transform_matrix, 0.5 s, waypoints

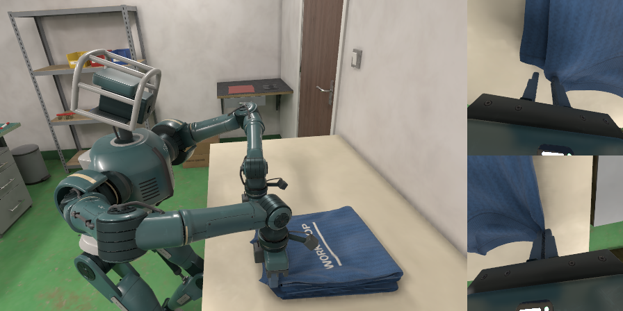R 543 -173 875, 0 0 -100, 39 -92 1, 4. L 444 33 860, 1 2 -100, 38 -92 -2, 26. Base. Camera 654 -660 1467, -33 83 -44, 94 35 -6
right matrix: 0.919 0.394 0.003 0.543 0.394 -0.919 -0.005 -0.173 0.001 0.005 -1.000 0.875; gripper: 0.004
left matrix: 0.924 0.382 0.012 0.444 0.382 -0.924 0.022 0.033 0.019 -0.016 -1.000 0.860; gripper: 0.026
base: 0.000 0.000 0.000

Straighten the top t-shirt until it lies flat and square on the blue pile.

right matrix: 0.920 0.392 0.012 0.543 0.393 -0.920 -0.003 -0.173 0.010 0.008 -1.000 0.875; gripper: 0.003
left matrix: 0.923 0.384 0.012 0.446 0.384 -0.923 0.020 0.034 0.019 -0.014 -1.000 0.854
base: 0.000 0.001 0.000
